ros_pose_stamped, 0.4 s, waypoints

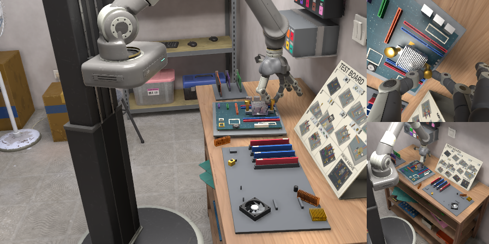R 527 301 92, 0 0 -100, 67 74 0, 15, tips 0 -21 175, 30 112 167, 0 18 177, -30 113 167. Base. Camera 713 -1104 717, -33 83 -46, 94 34 -7
pose: {position: {x: 0.5266, y: 0.3011, z: 0.0915}, orientation: {x: -0.362, y: -0.932, z: 0.001, w: 0.002}}
gripper: {position: 0.0152}
thumb: {thumb_x: 0.0000, thumb_y: -0.0206, thumb_z: 0.1750}
index: {index_x: 0.0303, index_y: 0.1122, index_z: 0.1668}
middle: {middle_x: 0.0000, middle_y: 0.0179, middle_z: 0.1772}
ring: {ring_x: -0.0303, ring_y: 0.1128, ring_z: 0.1666}
base: {forward: 0.0000, left: 0.0000, turn_left: 0.000}

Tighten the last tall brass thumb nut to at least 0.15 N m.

pose: {position: {x: 0.5258, y: 0.3020, z: 0.0924}, orientation: {x: -0.634, y: -0.774, z: -0.001, w: 0.003}}
gripper: {position: 0.0004}
thumb: {thumb_x: 0.0000, thumb_y: 0.0076, thumb_z: 0.1614}
index: {index_x: 0.0303, index_y: 0.0993, index_z: 0.1747}
middle: {middle_x: 0.0000, middle_y: -0.0228, middle_z: 0.1538}
ring: {ring_x: -0.0303, ring_y: 0.1030, ring_z: 0.1729}
